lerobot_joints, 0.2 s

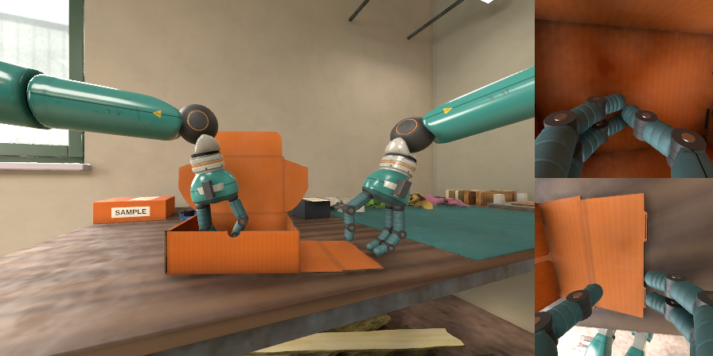R joints 115 77 -93 96 -59 60 -58, 544 -193 37, -1 42 -91, 3 -91 -42, 41, tips 0 -29 146, 12 28 146, -12 29 146. L joints 108 59 -74 103 -91 73 -21, 544 79 33, 14 -21 -97, -1 -98 21, 0, tips 0 7 145, 12 -7 146, -12 -5 147. Torso joints 367. Base. Head 0 0. Camera 183 0 162, 100 0 0, 0 -100 0
{"right_j1.pos": 114.9, "right_j2.pos": 77.3, "right_j3.pos": -92.9, "right_j4.pos": 96.3, "right_j5.pos": -58.7, "right_j6.pos": 59.7, "right_j7.pos": -58.0, "right_grip.pos": 32, "right_thumb_x.pos": 0.0, "right_thumb_y.pos": -29.4, "right_thumb_z.pos": 145.8, "right_index_x.pos": 11.5, "right_index_y.pos": 28.2, "right_index_z.pos": 146.5, "right_middle_x.pos": -11.5, "right_middle_y.pos": 28.8, "right_middle_z.pos": 146.2, "left_j1.pos": 108.1, "left_j2.pos": 58.9, "left_j3.pos": -74.1, "left_j4.pos": 102.7, "left_j5.pos": -91.4, "left_j6.pos": 72.6, "left_j7.pos": -21.0, "left_grip.pos": 0, "left_thumb_x.pos": 0.0, "left_thumb_y.pos": 6.7, "left_thumb_z.pos": 145.2, "left_index_x.pos": 11.5, "left_index_y.pos": -6.6, "left_index_z.pos": 146.4, "left_middle_x.pos": -11.5, "left_middle_y.pos": -4.8, "left_middle_z.pos": 146.9, "t1.pos": 366.9, "forward.pos": 0.0, "left.pos": 0.0, "turn_left.pos": 0.0, "pan.pos": 0.1, "tilt.pos": -0.1}

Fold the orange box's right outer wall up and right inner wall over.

{"right_j1.pos": 115.0, "right_j2.pos": 77.4, "right_j3.pos": -92.8, "right_j4.pos": 96.4, "right_j5.pos": -58.7, "right_j6.pos": 59.7, "right_j7.pos": -58.0, "right_grip.pos": 32, "right_thumb_x.pos": 0.0, "right_thumb_y.pos": -30.2, "right_thumb_z.pos": 145.6, "right_index_x.pos": 11.5, "right_index_y.pos": 28.3, "right_index_z.pos": 146.4, "right_middle_x.pos": -11.5, "right_middle_y.pos": 29.3, "right_middle_z.pos": 146.3, "left_j1.pos": 106.6, "left_j2.pos": 58.5, "left_j3.pos": -75.0, "left_j4.pos": 102.8, "left_j5.pos": -93.3, "left_j6.pos": 70.8, "left_j7.pos": -20.7, "left_grip.pos": 0, "left_thumb_x.pos": 0.0, "left_thumb_y.pos": -2.0, "left_thumb_z.pos": 141.2, "left_index_x.pos": 11.5, "left_index_y.pos": 0.2, "left_index_z.pos": 143.8, "left_middle_x.pos": -11.5, "left_middle_y.pos": 3.7, "left_middle_z.pos": 143.4, "t1.pos": 366.3, "forward.pos": 0.0, "left.pos": -0.1, "turn_left.pos": 0.0, "pan.pos": 0.1, "tilt.pos": 0.0}
